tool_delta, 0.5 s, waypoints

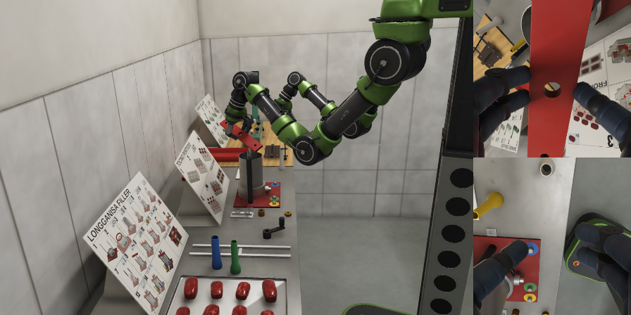R 195 537 1755, 2 100 -3, 100 -2 6, 41, tips 0 -30 145, 12 28 146, -12 28 146. L -9 454 1466, 11 83 54, -76 42 -50, 35, tips 0 26 145, 12 -25 146, -12 -25 147. Base. Camera 1567, -2 36 93, 100 5 0

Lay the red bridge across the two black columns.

R500500500t500500500i500500500m500501500 L471438518480546565485t500484495i500512497m500514496 B500500500
